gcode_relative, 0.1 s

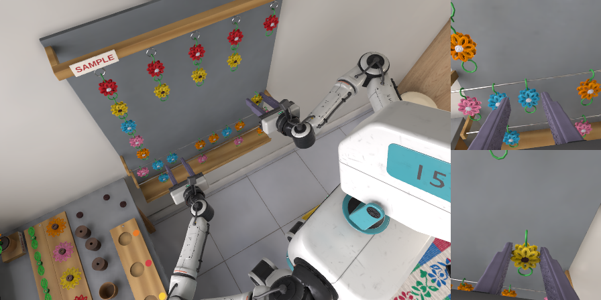R 544 -173 357, 90 -22 -38, -24 -97 0, 45. L 628 158 168, 90 -23 -37, -25 -97 0, 52. Base. Camera 144 354 1190, 34 -33 -88, -69 -73 0

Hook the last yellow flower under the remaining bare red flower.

T1 G91 G1 X-1.6 Y-7.1 Z20.7 A0.0 B0.0 C0.0 S43.1
T2 G91 G1 X1.5 Y6.6 Z-19.2
